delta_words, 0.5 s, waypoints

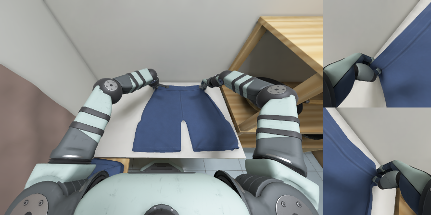R 304 599 545, 2 100 0, 0 0 100, 0, tips 15 42 101, 20 53 107, 5 51 106, -10 43 103. L -37 597 543, 0 100 -1, -1 -1 -100, 0, tips 14 -44 99, 20 -51 105, 5 -48 105, -10 -43 102. Base. Head 0 57. Camera 627, 0 84 54, 100 0 0

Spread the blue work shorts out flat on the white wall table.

R down 8 away 3 tipnear 3t503522485i497476489m498489494r500503500 L down 8 away 4 tipnear 3t503481487i497521490m498509495r499497501 B500500500 E501500
